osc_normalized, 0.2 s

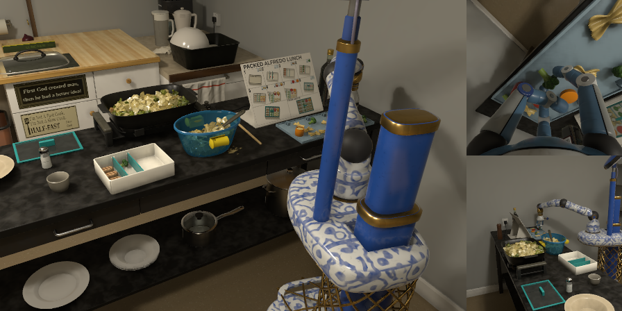R 593 -292 878, -1 0 -100, 84 54 -1, 35, tips 0 28 102, 22 11 148, -21 11 148. Base. Camera -981 707 1690, 83 -24 -50, -27 -96 2

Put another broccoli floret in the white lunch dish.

[-0.004, 0.149, 0.215, -0.001, -0.001, -0.166, 0.71, 0.000, 0.000, 0.000, 0.000, 0.000, 0.000, 0.000, 0.000, 0.000, 0.000, 0.000, 0.000]
